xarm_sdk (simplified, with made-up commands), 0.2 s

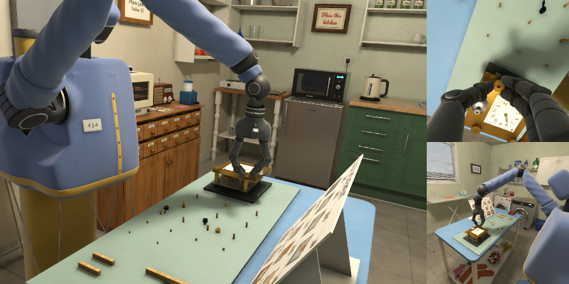R 672 144 104, -1 -1 -100, -87 -49 1, 12, tips 0 -19 176, 15 16 178, -15 16 178. Base. Camera 1141 -782 472, -53 81 -26, 82 57 8
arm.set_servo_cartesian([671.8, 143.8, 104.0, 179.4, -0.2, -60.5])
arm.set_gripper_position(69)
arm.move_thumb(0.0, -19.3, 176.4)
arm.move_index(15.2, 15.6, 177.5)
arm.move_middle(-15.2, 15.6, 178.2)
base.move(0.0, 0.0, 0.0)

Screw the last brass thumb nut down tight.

arm.set_servo_cartesian([671.9, 142.9, 103.9, 179.3, -0.3, -85.8])
arm.set_gripper_position(1)
arm.move_thumb(0.0, -12.8, 174.0)
arm.move_index(15.2, 11.7, 176.3)
arm.move_middle(-15.2, 11.3, 176.4)
base.move(-0.1, 0.0, 0.0)
